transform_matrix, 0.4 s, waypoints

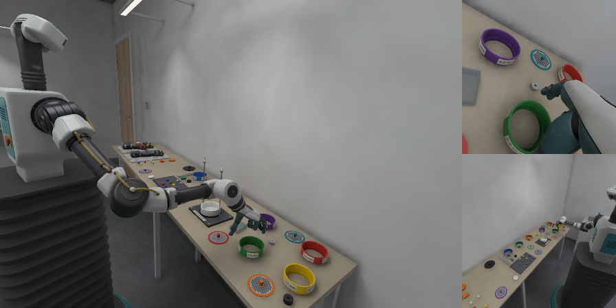R 451 -635 83, 0 1 -100, 83 -56 0, 96, tips 17 -19 120, 22 112 121, 4 114 124, -10 43 56, -22 42 51. Base. Camera -223 -1033 609, 77 58 -26, 61 -79 7
matrix: 0.558 0.830 0.001 0.451 0.830 -0.558 0.007 -0.635 0.006 -0.003 -1.000 0.083; gripper: 0.096; thumb: 0.017 -0.019 0.120; index: 0.022 0.112 0.121; middle: 0.004 0.114 0.124; ring: -0.010 0.043 0.056; little: -0.022 0.042 0.051
base: 0.000 0.000 0.000

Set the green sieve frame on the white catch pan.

matrix: 0.562 0.827 0.002 0.457 0.827 -0.562 0.000 -0.659 0.001 0.002 -1.000 0.071; index: 0.023 0.114 0.120; ring: -0.011 0.042 0.056
